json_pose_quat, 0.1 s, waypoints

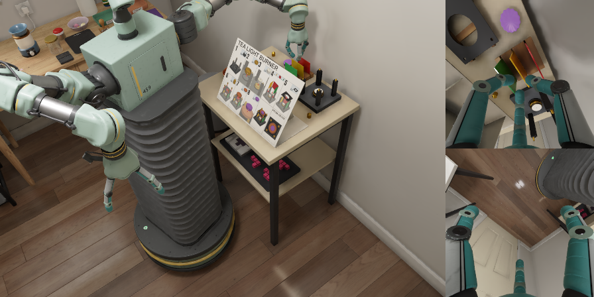R 389 -345 392, 0 0 -100, 0 100 0, 142, tips 0 -82 147, 71 41 147, -71 41 147. L 235 700 133, 1 3 -100, 26 97 3, 23, tips 0 20 147, 17 -9 147, -17 -10 146. Base. Camera 1050 -594 1235, -49 45 -75, 75 65 -10
{"right": {"position": [0.389, -0.345, 0.392], "rotation": [0.001, 0.000, -1.000, 0.000], "gripper": 0.142, "thumb": [0.000, -0.082, 0.147], "index": [0.071, 0.041, 0.147], "middle": [-0.071, 0.041, 0.147]}, "left": {"position": [0.235, 0.700, 0.133], "rotation": [0.004, 0.130, 0.991, 0.017], "gripper": 0.023, "thumb": [0.000, 0.020, 0.147], "index": [0.017, -0.009, 0.147], "middle": [-0.017, -0.010, 0.146]}, "base": [0.000, 0.000, 0.000]}

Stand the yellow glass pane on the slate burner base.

{"right": {"position": [0.390, -0.346, 0.392], "rotation": [0.001, 0.000, -1.000, -0.001]}, "left": {"position": [0.235, 0.700, 0.093], "gripper": 0.024, "index": [0.017, -0.010, 0.147], "middle": [-0.018, -0.010, 0.147]}, "base": [-0.001, 0.000, -0.001]}
